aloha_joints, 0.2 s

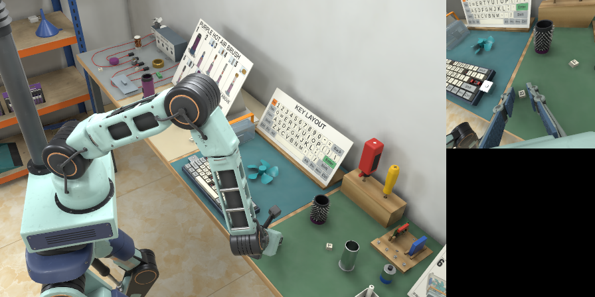R joints 25 53 -12 110 -99 -53 -157, 514 -106 813, 43 54 -73, 79 -61 1, 32. Torso joints 367. Base. Camera 198 -864 1838, 17 74 -65, 97 -22 0
[0.440, 0.918, -0.207, 1.919, -1.722, -0.931, -2.744, 0.23, 0.367, 0.000, 0.000, 0.000]

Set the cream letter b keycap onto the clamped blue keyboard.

[0.439, 0.918, -0.207, 1.919, -1.722, -0.931, -2.744, 0.05, 0.367, 0.000, 0.000, 0.000]
